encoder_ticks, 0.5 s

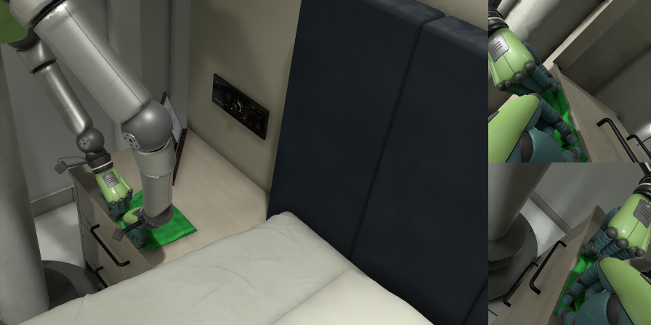R joints 28 39 -108 57 0 21 16, 257 -250 477, 11 0 -99, -1 100 0, 0, tips 17 39 123, 18 55 124, 7 45 63, -10 43 56, -22 42 51. L joints 25 -3 -103 40 68 -8 -46, 261 -126 478, 11 0 -99, 1 100 0, 0, tips 15 -37 123, 17 -53 123, 7 -45 63, -10 -43 56, -22 -42 51. Camera -282 -1161 1577, 56 56 -61, 76 -65 9
2367,2490,819,2699,2053,2291,2234,0,17,39,123,18,55,124,7,45,63,-10,43,56,-22,42,51,2329,2011,875,2508,2821,1958,1524,0,15,-37,123,17,-53,123,7,-45,63,-10,-43,56,-22,-42,51

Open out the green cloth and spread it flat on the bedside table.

2373,2567,851,2835,2045,2216,2200,0,18,56,116,20,39,117,7,45,63,-10,43,56,-21,42,51,2244,2081,1095,2678,2424,1831,1691,0,17,-57,116,20,-37,116,7,-45,63,-10,-44,56,-22,-42,50
